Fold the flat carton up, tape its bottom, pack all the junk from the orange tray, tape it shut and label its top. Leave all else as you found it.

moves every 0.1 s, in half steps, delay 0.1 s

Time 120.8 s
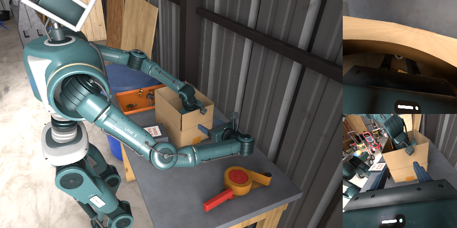C534 R538658467451519585586500550070e493641400 L531691508526596514416529454040e459617544

L496362501501502501500e503426530
L494364508500504503500e500430527
L483374529501514507500
L471390557502524511500
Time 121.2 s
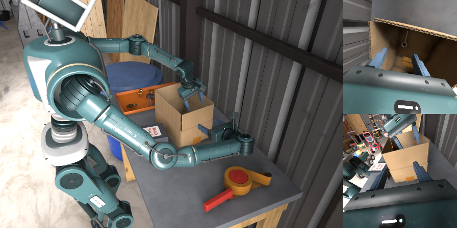C534 R538658467451519585586500550070e493641400 L529662508526596513415529455068e460602552

L457418586501526513500
L447444605501524513500
L442464618500522511500e432480592
L441478622501522510500e427486586
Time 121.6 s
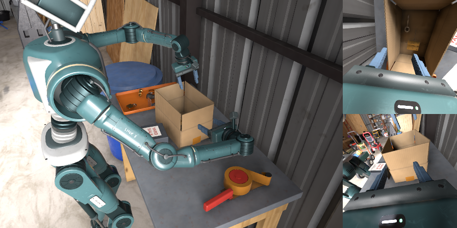C534 R538658467451519585586500550070e493641400 L520643524520597511407522471068e452593567

L439488623501520510500e417492581
L438496622500518508500
L439502620500516508500
L439506623501516507500
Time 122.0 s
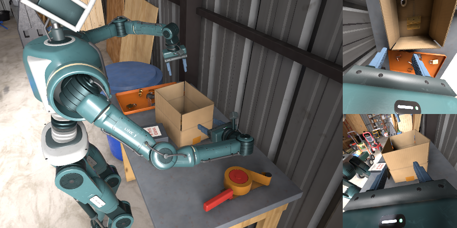C534 R538658467451519585586500550070e493641400 L508639551515598508402516486068e434591584

L439512623501518507500
L441518622500518508500e419504536
L441524622498518507500
L441528619498518507500
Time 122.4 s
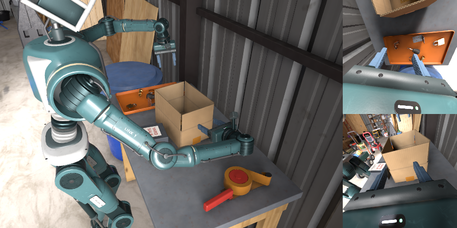C534 R538658467451519585586500550070e493641400 L495642577511599506401511499068e416593594

L439536620500518508500
L443542615500520508500
L444554611498522507500
L449568604498524507500e477514505
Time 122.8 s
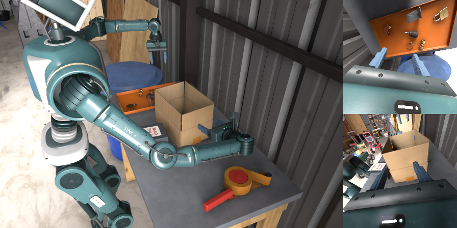C534 R538658467451519585586500550070e493641400 L482649602506600503401506512068e403596598

L457586586498528510500e497518500
L464594568498528510500
L480564537498518504500
hold
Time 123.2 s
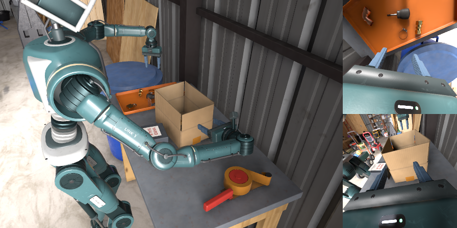C534 R538658467451519585586500550070e493641400 L472667621501600500405501531068e401600598

L500500500501502501500
hold
L501500499500500500500
L500508497500500500493
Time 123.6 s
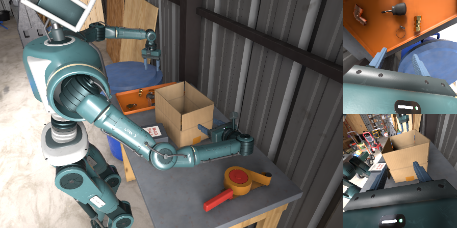C534 R538658467451519585586500550070e493641400 L471670623499600500406500534068e402601598

L496544487500502500500
L493586474500504500500
L490606468500504500500
L490606468500504500500
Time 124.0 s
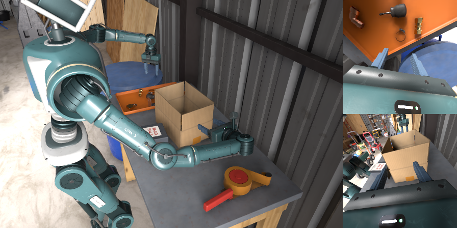C534 R538658467451519585586500550070e493641400 L471679620500600500406500535061e401605598

L494596476e513528491
L496584487501502499500e517528489
L499560496
L499542499
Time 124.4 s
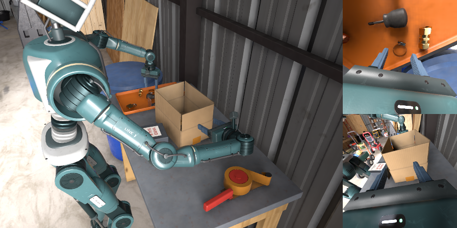C534 R538658467451519585586500550070e493641400 L469699615500600500407500537061e404612596

L500518500
L500506500
hold
hold
L500500500500500500460
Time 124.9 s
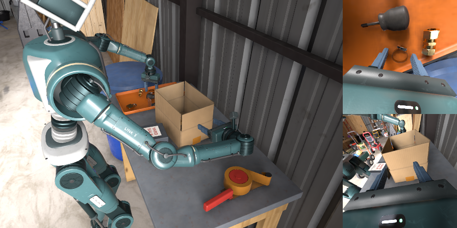C534 R538658467451519585586500550070e493640400 L469705615500600500407500537061e405615595

L500500500500500500460
L500500500500500500460
L500500500500500500460
L500500500500500500460
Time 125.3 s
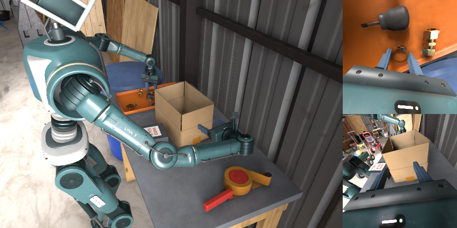C534 R538658467451519585586500550070e493640400 L469705615500600500407500537041e405615595

hold
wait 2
L500458497499498501500
L503414494499496501500
L506386486499490501500
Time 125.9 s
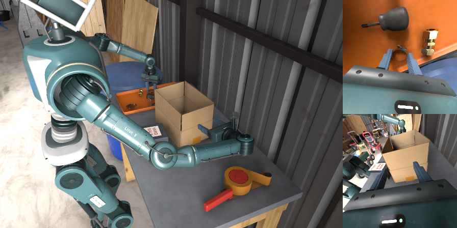C534 R538658467451519585586500550070e493640400 L469702614500600500407500537040e404613595

L508376476499486501500
L513376467498484504500e490452509
L519378456498484504500e503456506
L525386439497482506500e514466501
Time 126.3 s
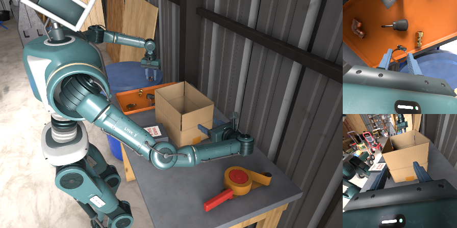C534 R538658467451519585586500550070e493641400 L471677610499600499404499528040e399603598

L530396426497482506500e527472497
L538408414498482504500e536472494
L542422404498482504500e546474491
L546432396498480504500e559478484
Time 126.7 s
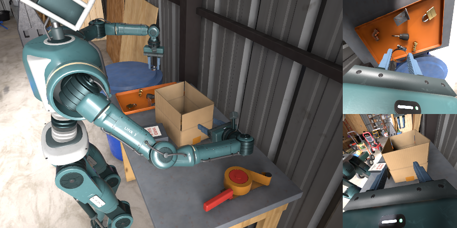C534 R538658467451519585586500550070e493640400 L477654595496600498401496516040e404596598

L549442390498480504500e569480478
L549456385498482504500e576480471
L551466380498482504500
L552476379498482504500
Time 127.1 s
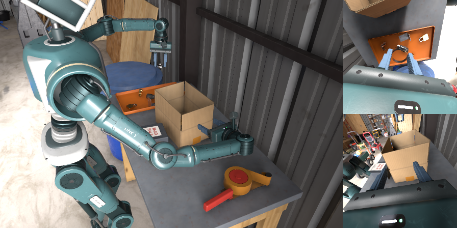C534 R538658467451519585586500550070e493641400 L487641572493600497400493502040e418592593

L554484378498482504500
L552494379498480504500
L554502378500480503500e578494434
L554510378500480503500e575494425
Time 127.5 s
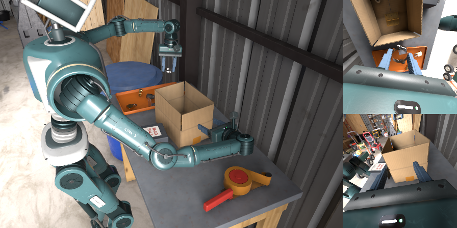C534 R538658467451519585586500550070e493641400 L498638546490599495401489488040e437591582

L552518379498480504500
L549530382498478504500
L549542385500476506500
L543562399501472507500
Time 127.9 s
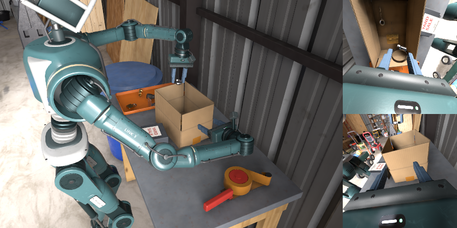C534 R538658467451519585586500550070e493641400 L509642520487599493405485473040e453591564

L536582415501470507500e538540411
L524606446501478504500e521546437
L512624475501488501500
L504632496500494500500
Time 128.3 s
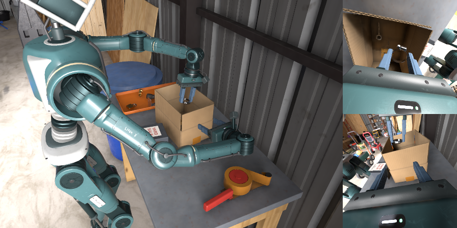C534 R538658467451519585586500550070e493641400 L517658501483598491413481455040e462599545

L501632501
L500630503
L500618503e492556456
L499594501e495540456
